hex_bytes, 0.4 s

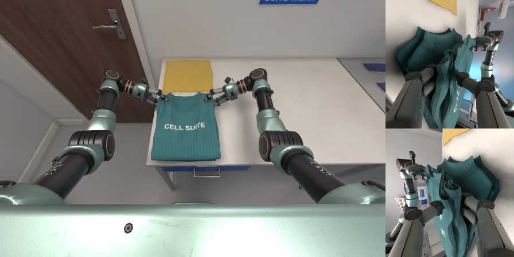R 72 528 485, -89 44 -9, 43 89 14, 5, tips 0 -10 143, 12 12 145, -12 12 146. L -132 528 484, 89 44 -8, 43 -89 -13, 6, tips 0 11 143, 12 -13 146, -12 -12 146. Base. Head 0 58. Camera 1409, 0 85 53, 100 0 0

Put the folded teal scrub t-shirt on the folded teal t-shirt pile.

8478988407FE7EA8E9FED80080080080080080080080080084C7708458097F8728FFF800800800800800800800800800800800800800800
